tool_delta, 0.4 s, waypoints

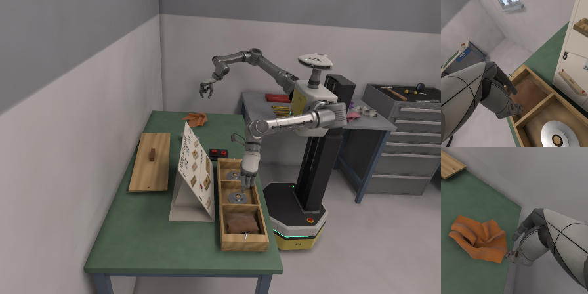R -56 702 1894, 1 100 0, -100 1 8, 15, tips 15 29 134, 16 73 135, 7 47 80, -11 43 71. L 145 705 891, 0 100 -1, 13 1 99, 14, tips 15 -29 135, 17 -72 135, 7 -47 80, -11 -44 71. Base. Camera 866, 4 51 86, 100 -7 0

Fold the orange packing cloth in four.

R495515499500500500499t500500500i500500500m500500499r500500500 L521653474499500540501t500500500i500500500m500500499r500500500 B500500500
